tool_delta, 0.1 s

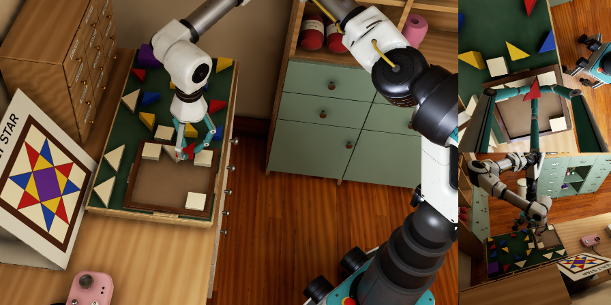R -33 1082 846, 0 100 0, 62 0 -78, 22, tips 0 -18 199, 15 9 199, -15 9 199. Base. Camera 1165, 5 79 61, 100 -6 0

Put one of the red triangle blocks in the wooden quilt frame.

R499503502500500500485t500508498i491493497m509494496 B500500500
